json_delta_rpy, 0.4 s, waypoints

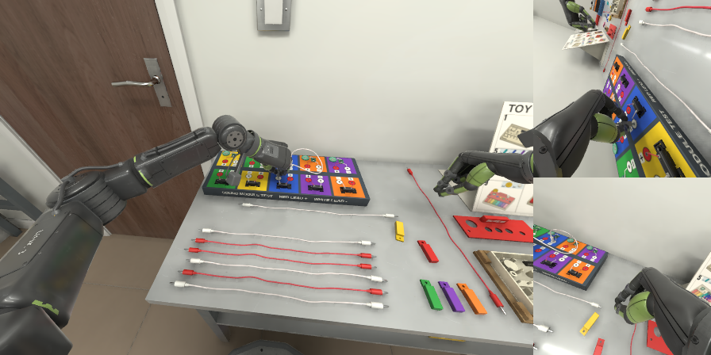R 470 -363 136, 1 36 -93, 100 -3 0, 0, tips 14 38 123, 19 49 125, 6 44 68, -10 41 61, -22 40 55. L 577 19 65, 49 -4 -87, 3 100 -3, 0, tips 14 -39 125, 18 -58 126, 7 -45 63, -10 -43 56, -22 -42 51. Base. Head 6 42. Camera 104 6 467, 74 8 -67, 10 -100 0

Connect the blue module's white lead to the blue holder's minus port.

{"right": {"position": {"x": 0.3, "y": 0.0, "z": -0.1}, "thumb": {"thumb_x": 0.4, "thumb_y": 3.4, "thumb_z": -1.1}, "index": {"index_x": -0.4, "index_y": 2.5, "index_z": -0.2}, "middle": {"middle_x": 0.0, "middle_y": 0.0, "middle_z": 0.4}, "ring": {"ring_x": -0.2, "ring_y": 0.1, "ring_z": -0.1}, "little": {"little_x": 0.3, "little_y": 0.0, "little_z": -0.1}}, "left": {"position": {"x": -0.1, "y": 1.5, "z": -3.9}, "rotation": {"roll": 0.1, "pitch": 0.3, "yaw": 2.7}, "thumb": {"thumb_x": 4.6, "thumb_y": -27.2, "thumb_z": -12.5}, "index": {"index_x": 3.2, "index_y": 28.3, "index_z": -14.0}, "middle": {"middle_x": 0.0, "middle_y": 0.0, "middle_z": -0.1}, "ring": {"ring_x": -0.6, "ring_y": 0.1, "ring_z": 0.4}, "little": {"little_x": 0.3, "little_y": 0.0, "little_z": -0.1}}, "base": {"forward": 0.0, "left": -0.1, "turn_left": 0.0}}
